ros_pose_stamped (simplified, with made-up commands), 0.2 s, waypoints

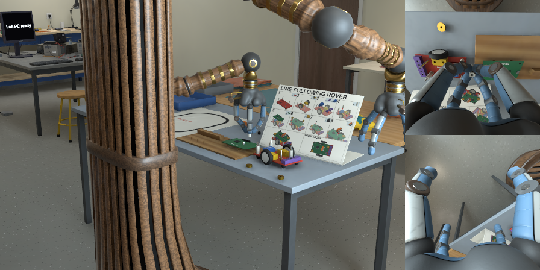R 514 -631 968, 0 0 -100, 0 100 0, 195, tips 0 -110 179, 109 0 179, 0 109 179, -109 0 179. L 461 -15 904, 0 0 -100, -71 70 0, 8, tips 0 13 178, 14 1 178, 0 -15 178, -14 0 178. Base. Camera -1030 -1512 1467, 61 74 -27, 77 -64 -1
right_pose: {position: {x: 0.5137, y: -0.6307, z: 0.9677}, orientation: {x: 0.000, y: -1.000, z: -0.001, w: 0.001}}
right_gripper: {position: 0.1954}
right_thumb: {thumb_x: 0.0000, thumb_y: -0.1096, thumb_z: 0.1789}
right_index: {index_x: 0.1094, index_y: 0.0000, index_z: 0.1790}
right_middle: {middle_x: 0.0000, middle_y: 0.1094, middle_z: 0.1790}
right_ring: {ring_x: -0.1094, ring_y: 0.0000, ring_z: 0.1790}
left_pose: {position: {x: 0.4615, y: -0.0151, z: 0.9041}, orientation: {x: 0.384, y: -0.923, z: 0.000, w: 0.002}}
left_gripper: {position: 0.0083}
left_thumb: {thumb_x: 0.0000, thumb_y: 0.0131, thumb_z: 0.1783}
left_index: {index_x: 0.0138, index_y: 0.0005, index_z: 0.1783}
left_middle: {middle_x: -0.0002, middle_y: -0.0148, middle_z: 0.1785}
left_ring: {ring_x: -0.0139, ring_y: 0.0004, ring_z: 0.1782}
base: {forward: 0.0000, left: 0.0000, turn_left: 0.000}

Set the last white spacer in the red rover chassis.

right_pose: {position: {x: 0.5136, y: -0.6305, z: 0.9678}, orientation: {x: 0.000, y: -1.000, z: -0.001, w: 0.000}}
left_pose: {position: {x: 0.4648, y: -0.0622, z: 0.9044}, orientation: {x: 0.384, y: -0.923, z: 0.001, w: 0.000}}
left_gripper: {position: 0.0000}
left_thumb: {thumb_x: 0.0000, thumb_y: 0.0016, thumb_z: 0.1715}
left_index: {index_x: -0.0039, index_y: 0.0004, index_z: 0.1680}
left_middle: {middle_x: -0.0003, middle_y: 0.0026, middle_z: 0.1685}
left_ring: {ring_x: 0.0037, ring_y: 0.0004, ring_z: 0.1680}
base: {forward: 0.0001, left: 0.0000, turn_left: 0.000}
